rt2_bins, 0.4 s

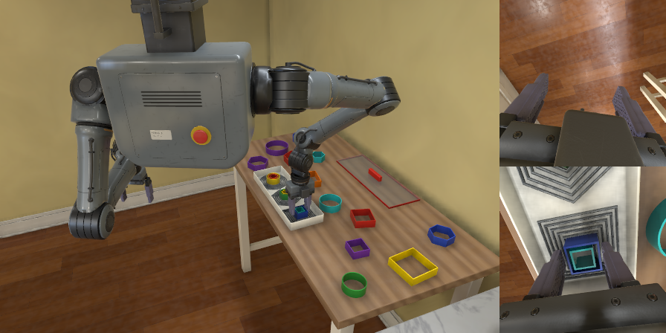R 304 -279 897, 0 0 -100, 46 -89 0, 52. L 231 317 971, 0 0 -100, 0 -100 0, 94. Base. Camera -834 -284 1753, 85 14 -51, 13 -99 -5

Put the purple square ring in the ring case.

0 105 102 163 128 127 126 62 128 128 128 128 128 128 0 128 128 128
